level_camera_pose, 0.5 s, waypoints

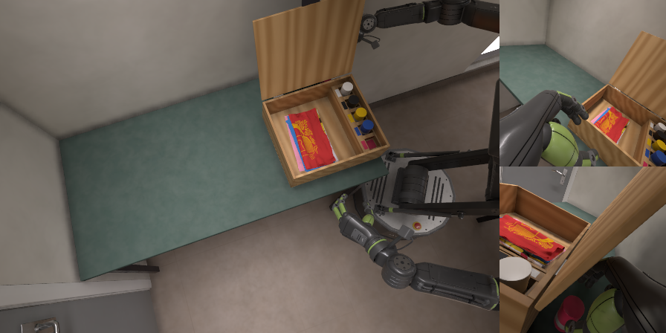R 291 1112 782, -15 93 -33, -90 -26 -34, 58, tips 15 10 124, 24 83 125, 6 83 125, -10 40 66, -22 40 59. L 276 906 197, 23 58 78, 96 -1 -27, 46, tips 15 -17 125, 24 -77 125, 6 -77 125, -10 -40 66, -21 -39 59. Base. Camera 1194, -3 95 32, 100 3 0
R573778445485593467410474466058t500500500i500500500m500500500r500500500l500500500 L569727299523558578596499473046t500500500i500500500m500500500r500500500l500500500 B500500500

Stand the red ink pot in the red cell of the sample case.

R572787445495592461405483474059 L569727299523558578596499473045m500501500l499499499
